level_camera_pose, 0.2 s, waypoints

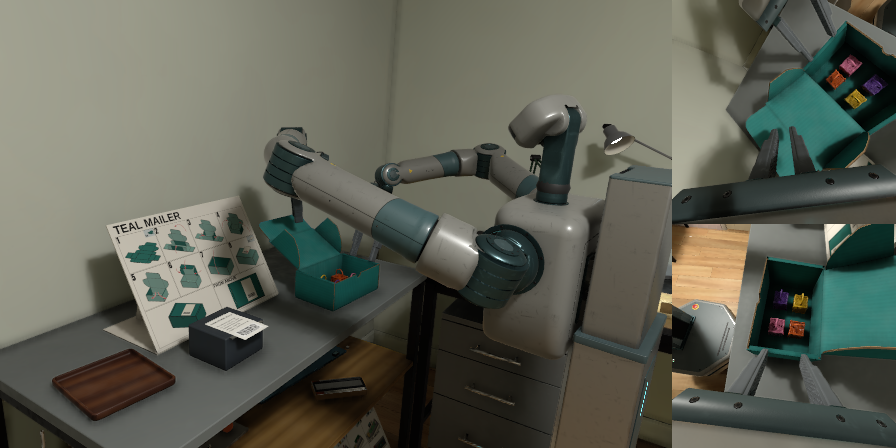R 106 501 1481, -27 90 -34, -79 0 61, 59. L -96 388 1488, 5 90 43, 28 40 -87, 20. Camera 1369, 1 27 96, 100 -5 0
R526625620473590466421500561059 L476597622505590543528540413020

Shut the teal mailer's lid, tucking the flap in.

R527629620473590466421500561059 L468593632498584554552547429015
